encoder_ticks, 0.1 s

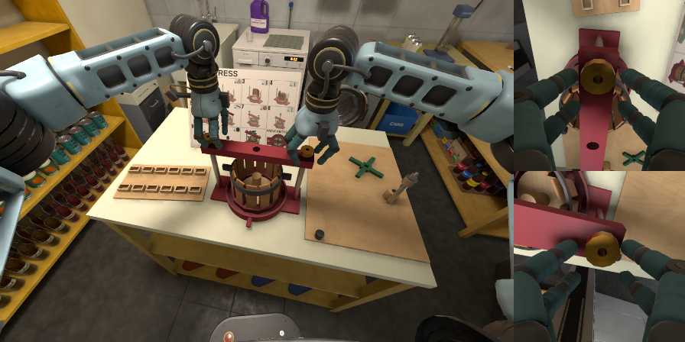R joints 101 42 -88 103 -81 98 -27, 460 -152 1080, 1 -2 -100, -3 -100 2, 40, tips 19 -28 131, 19 28 131, -19 28 131, -19 -28 131. L joints 104 19 -95 71 -77 94 40, 542 75 1082, 0 0 -100, 98 -21 0, 40, tips 19 28 131, 19 -28 131, -19 -28 131, -19 28 131. Torso joints 726. Base. Head -4 50. Camera 132 -6 1421, 64 -4 -77, -7 -100 0
3199,2529,1049,3223,1130,3163,1744,40,19,-28,131,19,28,131,-19,28,131,-19,-28,131,3230,2262,970,2856,1168,3118,2504,40,19,28,131,19,-28,131,-19,-28,131,-19,28,131,726,0,0,2048,2002,2614

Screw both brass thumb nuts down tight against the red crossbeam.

3186,2553,1065,3228,1120,3167,1293,40,19,-28,131,19,28,131,-19,28,130,-19,-28,131,3240,2243,948,2809,1183,3109,2911,40,19,28,132,19,-29,131,-19,-28,131,-19,28,131,725,0,0,2048,2002,2614
